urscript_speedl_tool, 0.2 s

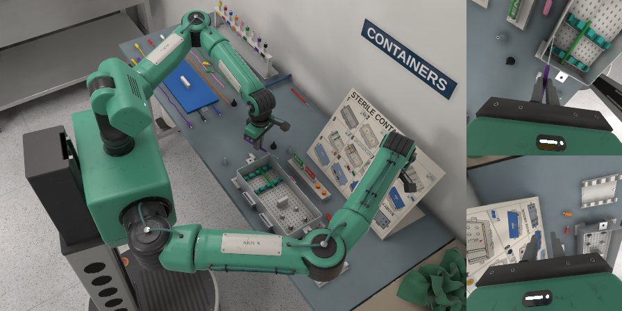R 436 1088 749, 0 100 0, -85 0 -52, 27. L 89 1169 1006, -1 100 1, -63 0 -78, 8. Base. Camera 1274, 0 77 63, 100 0 0

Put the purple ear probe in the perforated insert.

speedl(in_tool([0.002, 0.001, 0.000, 0.00, 0.00, 0.00]), a=5) # right
rq_move(193) # right
speedl(in_tool([0.198, 0.061, 0.008, -0.03, 0.02, 0.72]), a=5) # left
rq_move(255) # left
set_base([0.000, 0.000, 0.00])
